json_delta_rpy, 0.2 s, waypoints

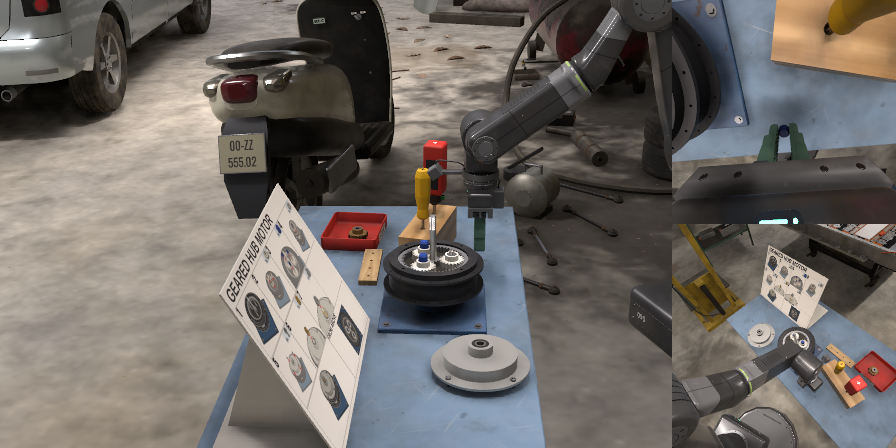R 455 -210 64, 0 0 -100, -40 -92 0, 15. Base. Camera 1153 1338 806, -24 -89 -38, -96 27 -4

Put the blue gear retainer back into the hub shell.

{"arm": {"position": {"x": 37.1, "y": 55.7, "z": 72.5}, "rotation": {"roll": 0.1, "pitch": 0.0, "yaw": 0.7}, "grip": 0.00}, "base": {"forward": -0.2, "left": 0.1, "turn_left": 0.0}}
